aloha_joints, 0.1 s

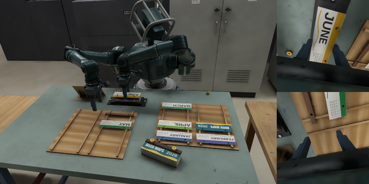R joints 122 44 -110 95 -67 91 -44, 472 -222 95, 1 1 -100, 100 1 1, 70. L joints 128 -6 -103 98 -53 71 4, 297 -113 58, 0 -1 -100, 100 1 0, 55. Torso joints 250. Base. Camera 1318 209 696, -84 -21 -51, -20 98 -7
[2.228, -0.099, -1.791, 1.707, -0.931, 1.240, 0.065, 0.50, 2.134, 0.767, -1.915, 1.652, -1.172, 1.592, -0.761, 0.64, 0.250, 0.000, 0.000, 0.000]

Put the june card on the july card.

[2.221, -0.102, -1.801, 1.714, -0.941, 1.227, 0.070, 0.45, 2.134, 0.767, -1.915, 1.652, -1.172, 1.592, -0.761, 0.64, 0.250, 0.000, 0.000, 0.000]
